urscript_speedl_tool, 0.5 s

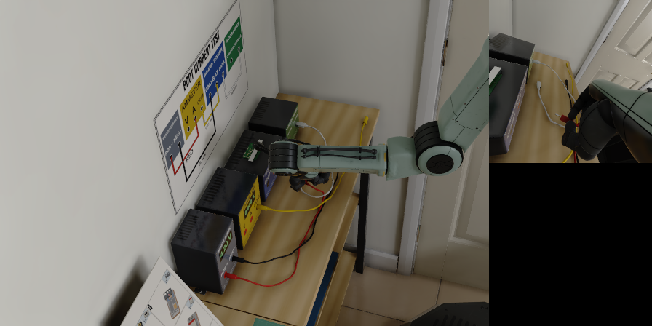R 52 1308 1256, -12 98 14, 75 -1 66, 0, tips 22 43 129, 24 66 132, 8 52 82, -14 50 72. Base. Camera 1389, -6 70 72, 100 8 0

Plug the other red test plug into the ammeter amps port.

speedl(in_tool([-0.054, -0.149, 0.008, 0.14, 0.05, -0.69]), a=5)
rq_move(255)
set_thumb([0.001, 0.008, -0.004])
set_index([0.001, -0.006, -0.005])
set_middle([0.000, 0.002, -0.004])
set_ring([0.000, 0.002, -0.004])
set_base([0.000, 0.000, 0.000])
